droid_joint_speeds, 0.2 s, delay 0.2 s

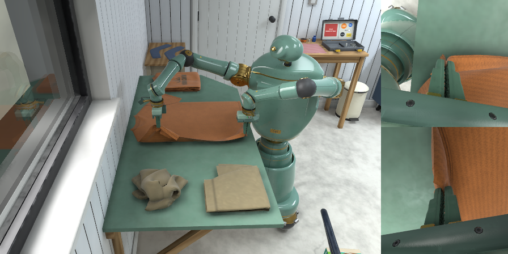R joints -16 112 8 79 140 -88 88, 456 -593 126, 0 0 -100, -94 -35 0, 4. L joints 125 -23 -108 99 128 -72 154, 282 -152 67, 0 0 -100, 35 -94 0, 4. Torso joints 233. Base. Camera 1733 17 1039, -79 -27 -55, -32 95 0

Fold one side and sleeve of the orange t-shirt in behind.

[-0.08, 0.04, 0.04, -0.03, 0.03, 0.02, -0.01, 1.00, -0.02, 0.02, -0.01, 0.00, 0.00, 0.00, -0.03, 1.00, 0.000, -0.163, -0.064, 0.00]
